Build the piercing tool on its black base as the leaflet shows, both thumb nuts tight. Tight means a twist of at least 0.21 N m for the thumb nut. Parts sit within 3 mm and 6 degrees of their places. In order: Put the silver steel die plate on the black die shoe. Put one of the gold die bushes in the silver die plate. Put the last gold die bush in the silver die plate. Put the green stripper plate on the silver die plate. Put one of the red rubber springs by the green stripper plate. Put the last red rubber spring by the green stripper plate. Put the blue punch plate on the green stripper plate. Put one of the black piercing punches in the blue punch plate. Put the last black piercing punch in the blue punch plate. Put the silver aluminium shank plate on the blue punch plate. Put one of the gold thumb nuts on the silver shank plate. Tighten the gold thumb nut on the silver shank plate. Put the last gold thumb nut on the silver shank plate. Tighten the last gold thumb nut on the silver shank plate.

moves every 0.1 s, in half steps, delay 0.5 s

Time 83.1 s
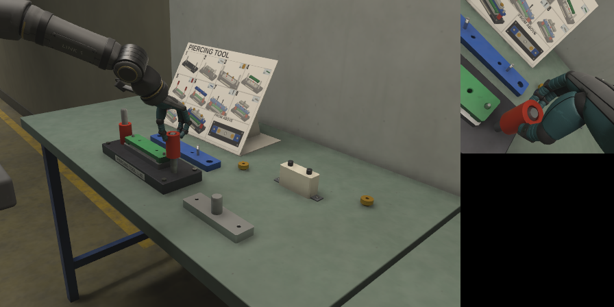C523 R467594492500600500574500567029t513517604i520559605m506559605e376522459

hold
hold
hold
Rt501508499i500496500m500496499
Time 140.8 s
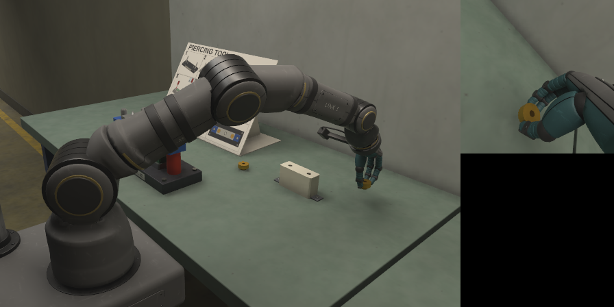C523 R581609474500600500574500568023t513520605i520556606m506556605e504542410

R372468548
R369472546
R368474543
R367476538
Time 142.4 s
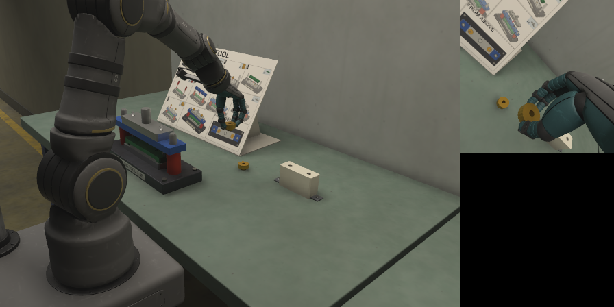C523 R499586500500600501574499568023t513520605i520556606m506556605e459511411

R408498500
R430506499
R449512499
R471512498
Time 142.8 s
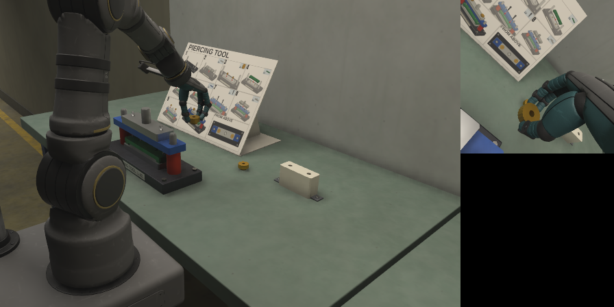C523 R477583502500600501574499568023t513520605i520556606m506556605e453510408

hold
R498502499
hold
hold
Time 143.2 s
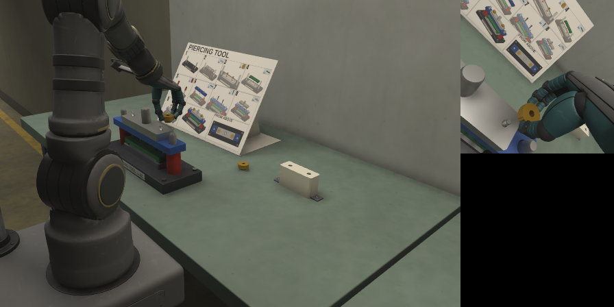C523 R462583502500600501574499568023t513520605i520556606m506556605e450510408

hold
hold
hold
R504500498
hold
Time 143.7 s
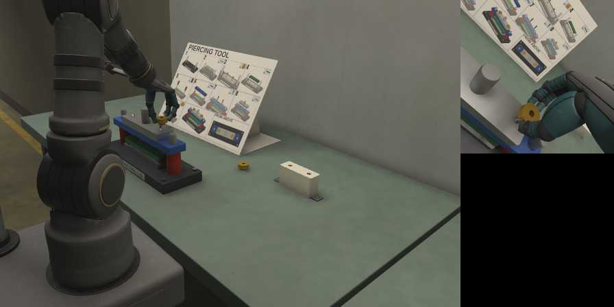C523 R459585502500600500574500568023t513520605i520556606m506556605e450510409

hold
R503498499
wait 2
R498496499
R497494498
R496496500
R498502499
R500508500
R503512499
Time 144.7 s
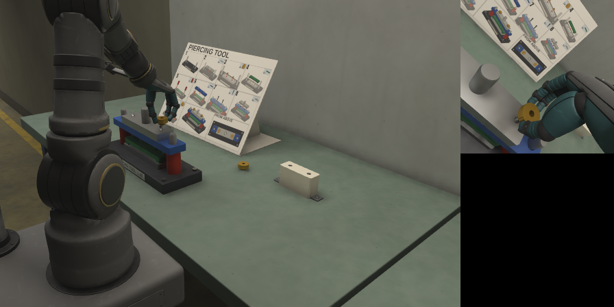C523 R459585502500600500574500568023t513520605i520556606m506556605e450510409

R503514499
R503512499
R503510499
R503506499
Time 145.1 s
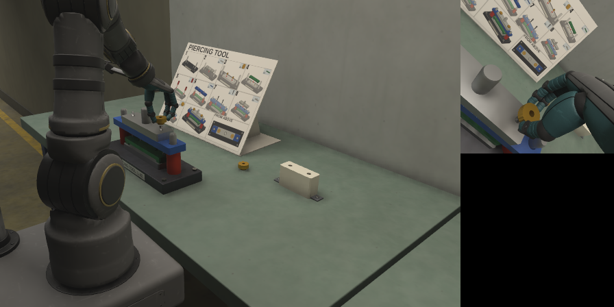C523 R458585502500600500574500568023t513520605i520556606m506556605e450510409

R503504499
Rt502515496
hold
hold
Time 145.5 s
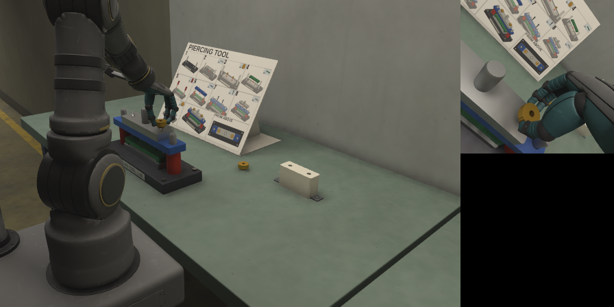C523 R458587502500600500574500568023t513520605i520556606m506556605e450510409

R503500499500538500500
R503500499500574500500
R503500499500606500500e511530582
R502500501501616498500
R503500499501620498500
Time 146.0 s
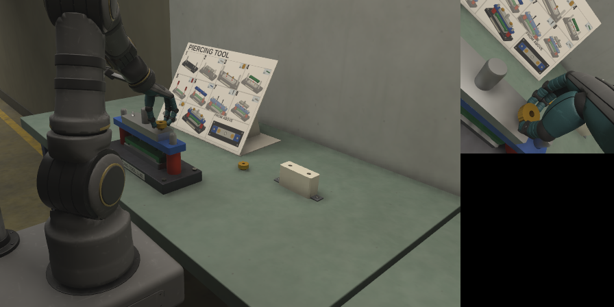C523 R458588502500600500574500568023t513520605i520556606m506556605e450510410

R503500499501620498500
R503500499500620500500
R503500499500620500500
R503500499500620500500
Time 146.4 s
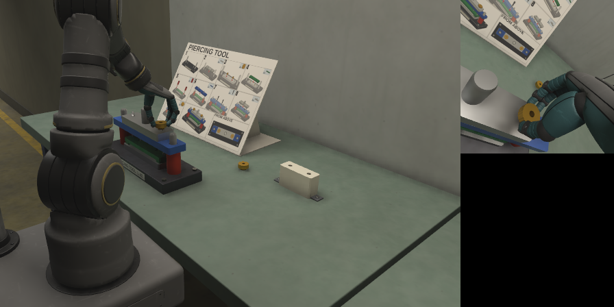C523 R458588502500600500594500535023t513520605i520556606m506556605e451512416

R503500499498614499500
R503500499498582499500
hold
R503498499500518500500t505515496m499493497
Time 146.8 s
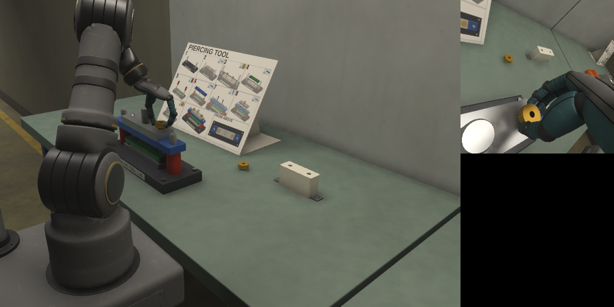C523 R458588502500600501595500469023t512520605i520555605m506556605e451520431

hold
hold
hold
Rt502508499i499496499m500497499
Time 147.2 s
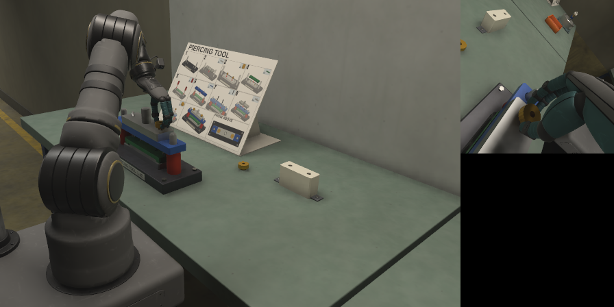C523 R458588502501600500563499422023t512520605i520555605m506556605e451530443

R504498500501494503500t499500500i500499500m501500500
R504498500501456503500t500499500i500501500m500501500
R504498500501414503500t500499500i500502500m500502500
R502498501500380500500t501498500i500502500m500502500
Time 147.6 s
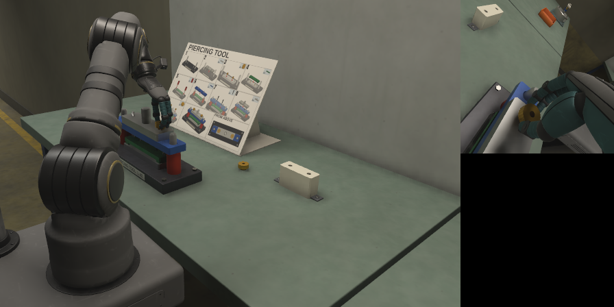C523 R458588501501600500560499420023t513520605i520556606m505556605e451532444

R501498498500364500500t500498500i500503500m500502500
R499498497498360499500t500496500i500505500m500504500
R502498497500360500500t500498500
R501498498500360500500t500500499
R501498498500360500500
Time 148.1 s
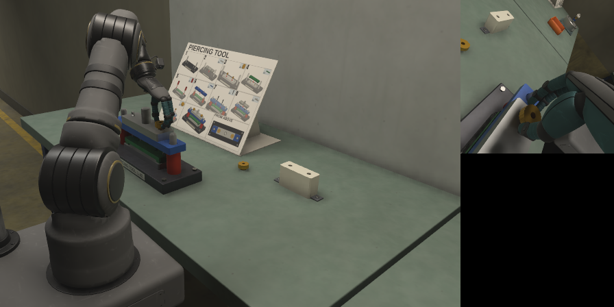C523 R459588502500600500573500432027t513518605i520557606m505558605e451528441

R499498497500360500500t500501500
R499498497500364500500
R501498498502378501500
R503498499502396501500
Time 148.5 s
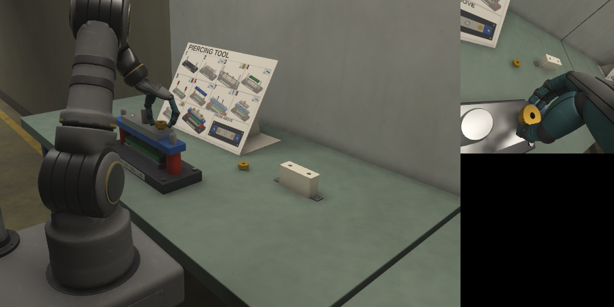C523 R459588502500600500600500501034t513515605i520561606m505561605e451517426

R504498500502408501500
R506496501502416501500
R508496502502418501500
R505496503502418501500
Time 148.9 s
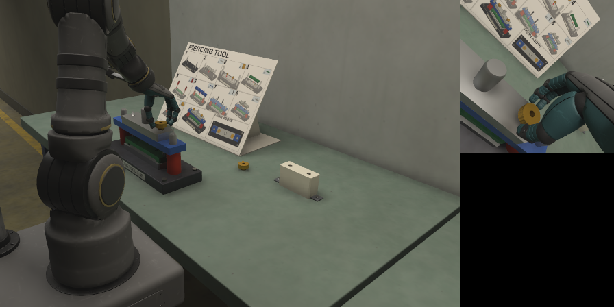C523 R458588501500600499570501572034t513516605i520563606m505562605e451510410

R503498502502410501500
R501498503502392501500
R501498503501376503500e573522554
R501496503501364503500
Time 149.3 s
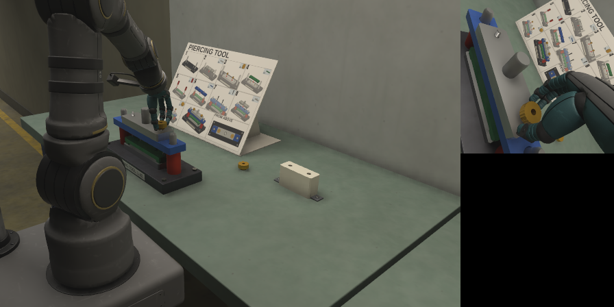C523 R458588501501600499521501598034t513516605i520563606m505562605e450509404

R502496501501360503500
R503498499501358503500
R503500499501358503500
R503502499499360502500
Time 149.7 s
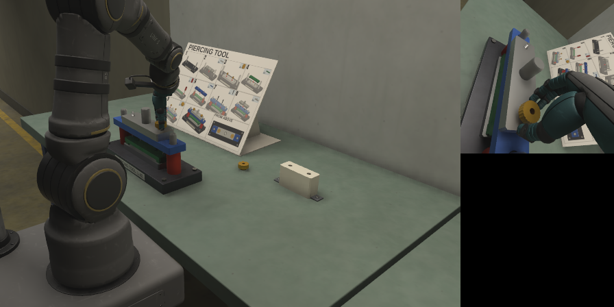C523 R459588501501600499473501596034t513516605i520563606m505562605e454510407

R503502499500360500500
R504502498498360499500
R504500498498376499500
R504500498497418498500
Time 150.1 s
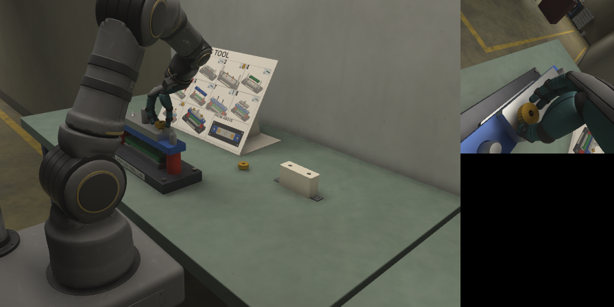C523 R458587502501600500414501551034t513516605i520563606m505562605e468516418

R501500498498458499500
hold
hold
hold
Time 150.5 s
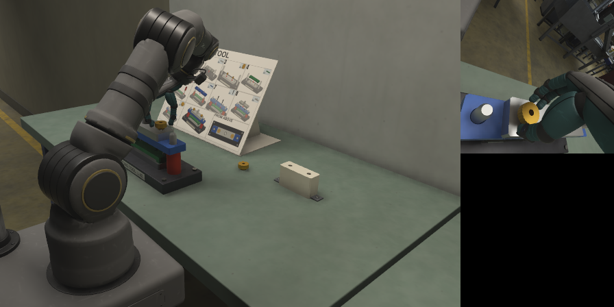C523 R458587502500600501403500475034t513516605i520563606m505562605e475529434

Rt500502500i500497500m500498500
R501500498t500505500i500494500m500495500
R499500497t499506500i500494500
Rt499505500i500493500m500495500
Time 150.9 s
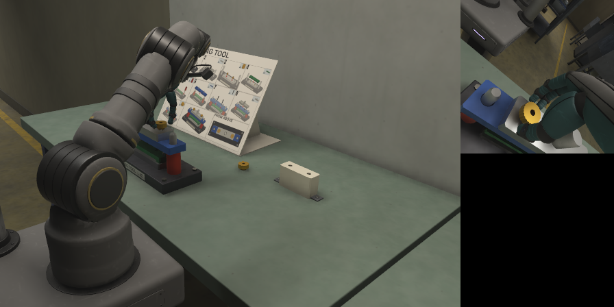C523 R459588502500600500419500442034t513516605i520563606m505562605e474536442

R499500497i500499500m501500500
Rt500506499i499496499m500498499
R499500497t501511497i499494498m500496498
R498500499500508500500t501515496i499492498m500493498
